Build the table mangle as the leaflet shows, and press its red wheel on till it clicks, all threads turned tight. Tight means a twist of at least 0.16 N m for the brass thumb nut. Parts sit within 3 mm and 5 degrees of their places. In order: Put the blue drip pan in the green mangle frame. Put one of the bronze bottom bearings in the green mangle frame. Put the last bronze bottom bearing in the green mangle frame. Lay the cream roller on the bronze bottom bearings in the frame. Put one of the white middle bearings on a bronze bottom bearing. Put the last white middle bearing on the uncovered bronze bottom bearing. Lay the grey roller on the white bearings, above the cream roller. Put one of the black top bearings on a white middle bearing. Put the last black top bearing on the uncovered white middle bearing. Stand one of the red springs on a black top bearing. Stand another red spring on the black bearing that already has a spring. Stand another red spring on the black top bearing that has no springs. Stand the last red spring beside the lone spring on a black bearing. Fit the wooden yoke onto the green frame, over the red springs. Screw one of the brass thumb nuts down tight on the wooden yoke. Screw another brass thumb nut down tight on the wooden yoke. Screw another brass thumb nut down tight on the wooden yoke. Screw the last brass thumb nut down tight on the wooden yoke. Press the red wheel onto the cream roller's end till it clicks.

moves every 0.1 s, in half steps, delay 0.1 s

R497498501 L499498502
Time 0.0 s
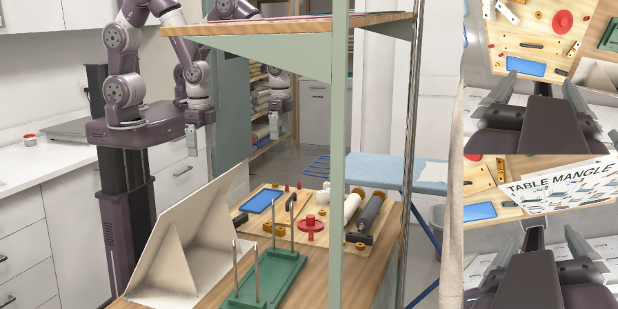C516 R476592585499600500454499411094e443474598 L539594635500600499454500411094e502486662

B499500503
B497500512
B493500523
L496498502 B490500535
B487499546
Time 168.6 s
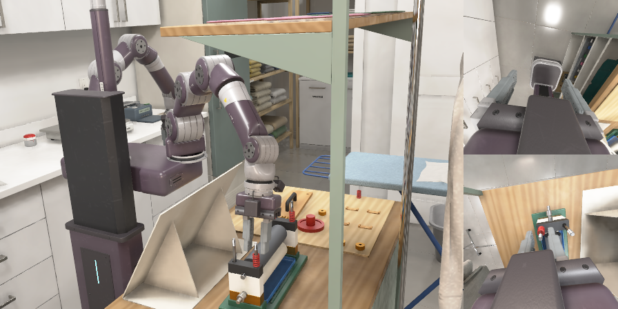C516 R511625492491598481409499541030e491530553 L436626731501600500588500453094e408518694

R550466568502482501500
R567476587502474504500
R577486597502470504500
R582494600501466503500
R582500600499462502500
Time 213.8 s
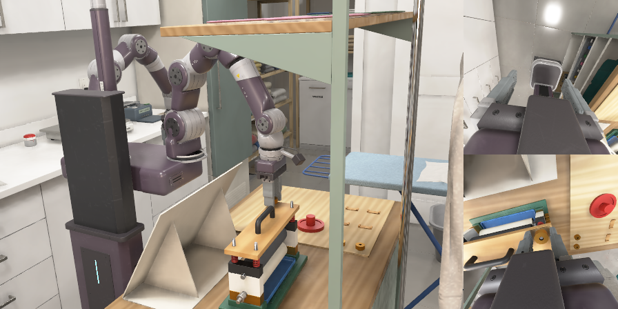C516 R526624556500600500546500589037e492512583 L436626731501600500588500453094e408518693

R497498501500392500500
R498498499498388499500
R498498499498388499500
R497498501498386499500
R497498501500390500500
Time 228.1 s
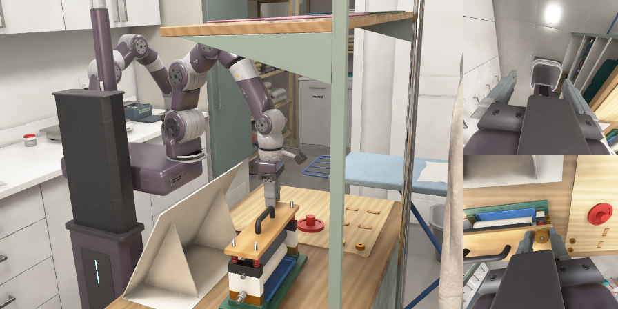C516 R525624556500600500525500597037e492512583 L436626731500600500588500453094e408518693

R497498501498388499500
R497498501498388499500
R497498501500388500500
R498498499500388500500
R498498499498388499500
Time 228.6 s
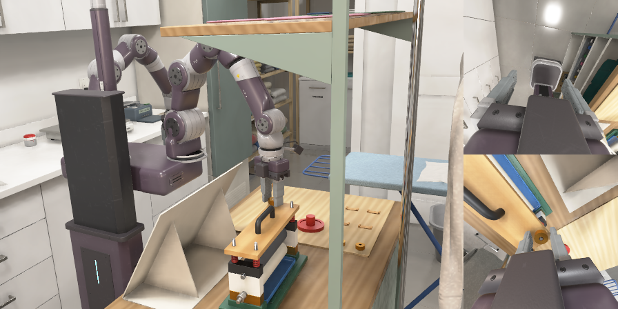C516 R525624556500600500429500571037e492512583 L436626731501600500588500453094e408518693

R497498501498390499500
R497498501500388500500
R497498501500388500500
R498498499498388499500
R497498501498390499500
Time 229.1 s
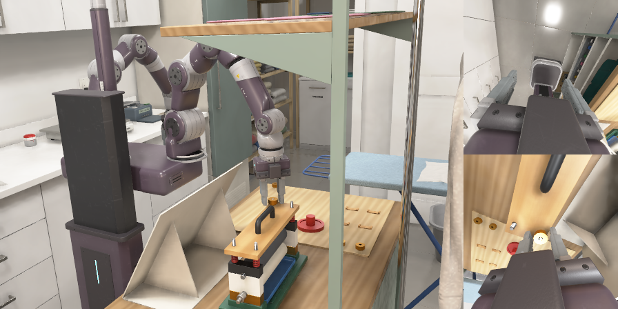C516 R525624556500600500403500475037e492512583 L436626731501600500588500453094e408518693

R497498501500388500500
R497498501499388502500
R498498499498388499500
R499498502498388499500
R497498501498390499500
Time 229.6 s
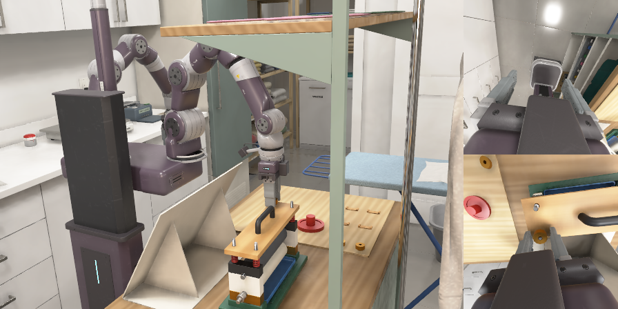C516 R525624556500600500474500403037e492512583 L436626731501600500588500453094e408518693

R497498501498388499500
R498498499498388499500
R498498499497388501500
R497498501497388501500
R497498501500388500500
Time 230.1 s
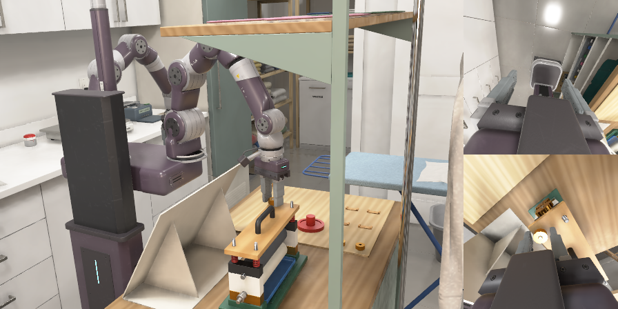C516 R525624556500600500571500429037e492512583 L436626731501600500588500453094e408518693

R497498501500390500500
R498498499498388499500
R498498499498388499500
R497498501498388499500
R497498501498398499500
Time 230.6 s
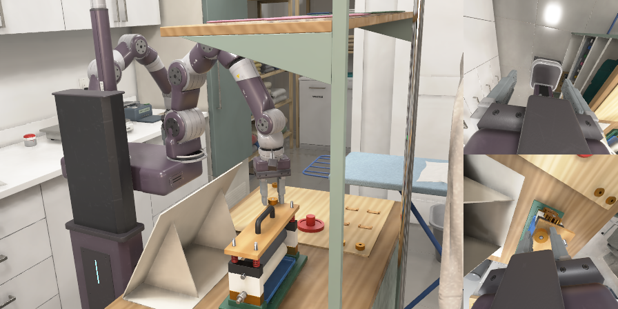C516 R525624556500600500597500526037e492512583 L436626731501600500588500453094e408518693

R497498501500436500500
R498498499500476500500
R498498499500496500500
R497498501500500500463
hold
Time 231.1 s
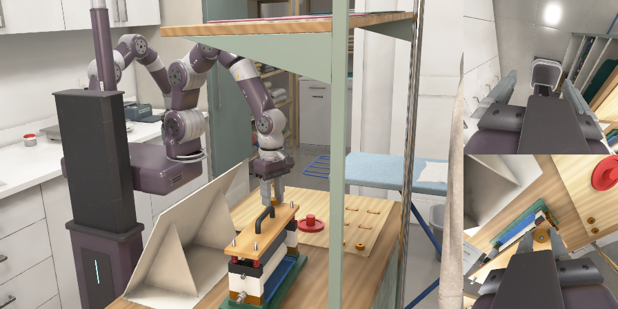C516 R525624556500600500579500561032e492512583 L436626731501600500588500453094e408518693

hold
hold
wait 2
R496498500500546500500
R496498500500592500500
R496498500502610501500
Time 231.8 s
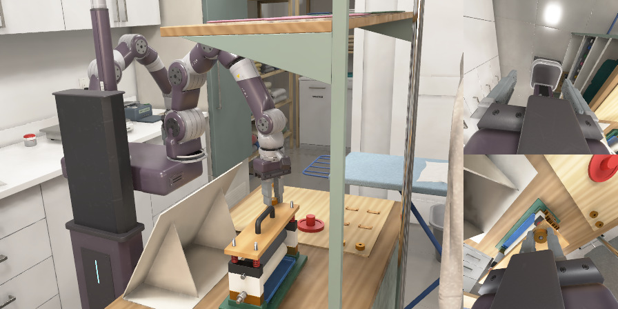C516 R526624556500600500591500541027e492512583 L436626731500600500588500453094e408518694

R496498500503610499500
R497498501500610500500
R497498501500610500500
R498498499503608499500
R498498499503610499500
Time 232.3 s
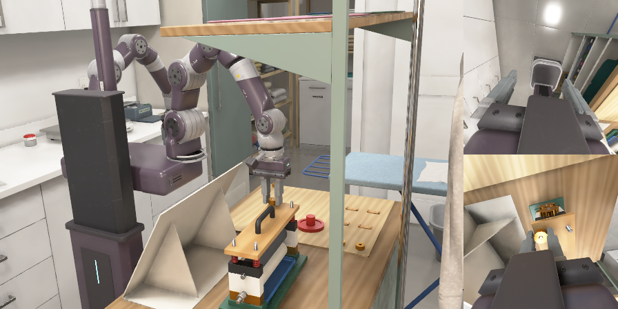C516 R525624556500600500583500444027e492512584 L436626731501600500588500453094e408518694

R498498499500610500500
R498498499502610501500
R498498499503610499500
R498498499501612498500
R499498497503610499500
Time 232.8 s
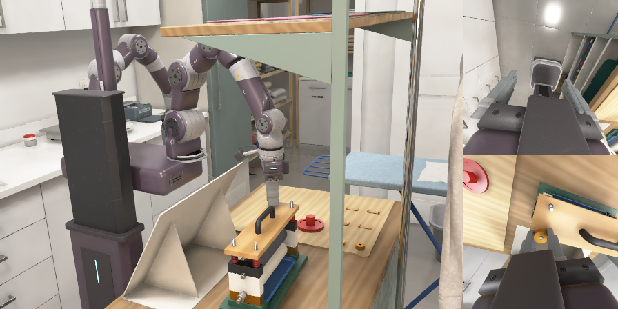C516 R525624556500600500494500400027e492512583 L436626731501600500588500453094e408518693

R499498497503608499500
R499498497501610498500
R499498497501610498500
R499498497503610499500
R498498496503610499500
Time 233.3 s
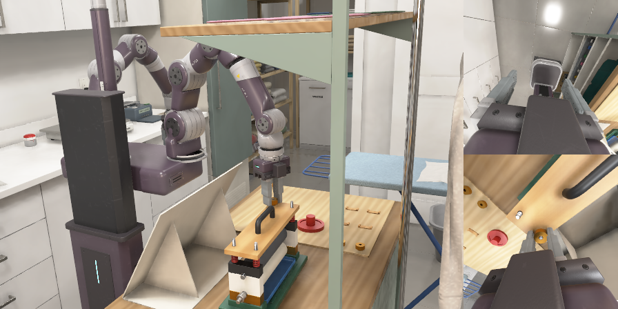C516 R525624556500600500412500453027e492512583 L436626731500600500588500453094e408518693

R498498496501610498500
R498498496500608500500
R498498496500608500500
R498498496500612500500
R498498499501612498500
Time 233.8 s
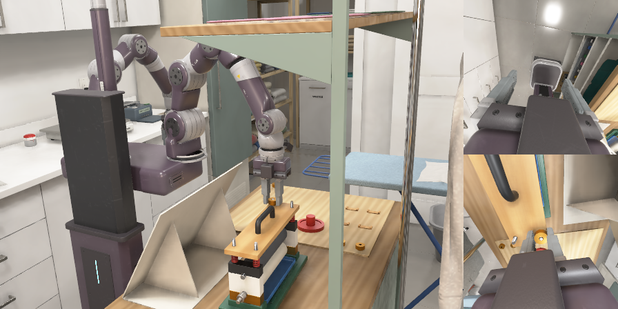C516 R525624556499600500414499551025e493512583 L436626731501600500588500453094e408518693

R500498500501610498500
R500498500500612500500
R500498500500614500500
R498498499500614500500
R498498499500604500500
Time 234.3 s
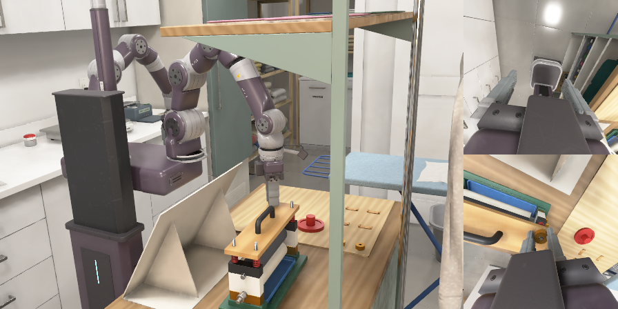C516 R525624556500600500499500600026e492512583 L436626731501600500588500453094e408518693

R499498497501566498500
R499498497501526498500
R497498498500506500500
hold
hold
R497498498500512500500
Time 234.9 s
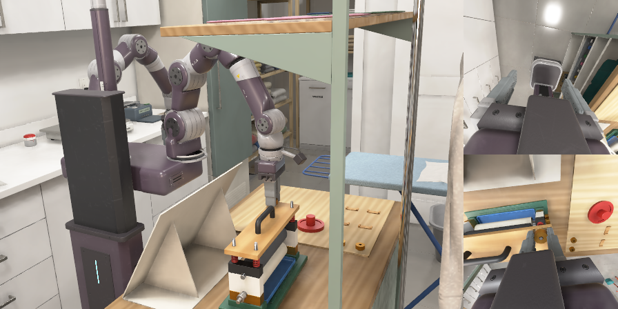C516 R526624556500600500538500593027e492512583 L436626731500600500588500453094e408518693

R497498498500520500500
R497498498500516500500
hold
hold
R499498497500500500510
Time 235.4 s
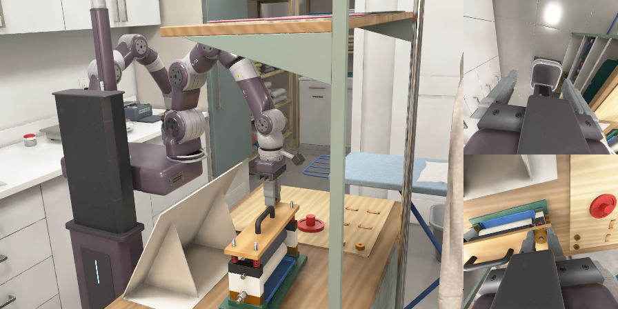C516 R525624556500600500547500588026e492512583 L436626731501600500588500453094e408518693

hold
R497498498
hold
R497494501
R499480502
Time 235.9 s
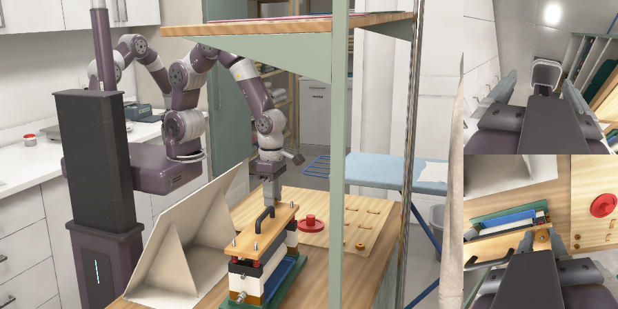C516 R525624556500600500547500588036e492512583 L436626731501600500588500453094e408518693

R499462502500496500500
R510450499496480495500
R527446498493460491500
R554454500493442491500
R576466501497428493500
